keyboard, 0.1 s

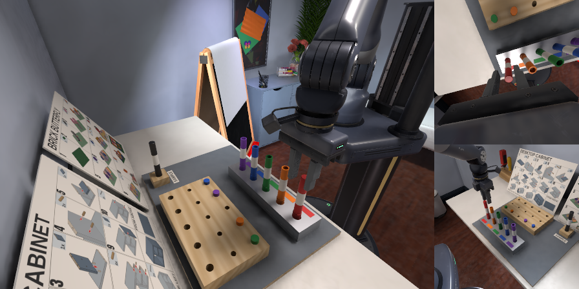R 165 300 350, -1 100 0, -50 0 87, 33. Base. Camera 471, -2 52 85, 100 3 0

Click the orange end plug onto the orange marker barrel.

> a18 f11 s4
